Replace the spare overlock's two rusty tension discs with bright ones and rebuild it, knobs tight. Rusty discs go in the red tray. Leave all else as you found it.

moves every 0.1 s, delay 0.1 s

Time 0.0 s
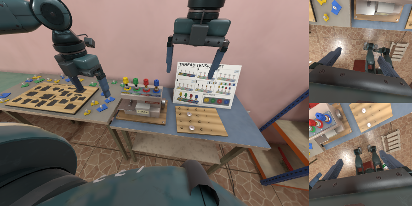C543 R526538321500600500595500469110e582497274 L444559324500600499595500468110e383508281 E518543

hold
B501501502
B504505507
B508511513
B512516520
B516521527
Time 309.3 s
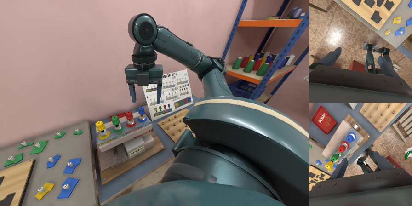C537 R492558327500600500600500493080e555538349 L391561210501600500563500578110e409510137 E449537

done
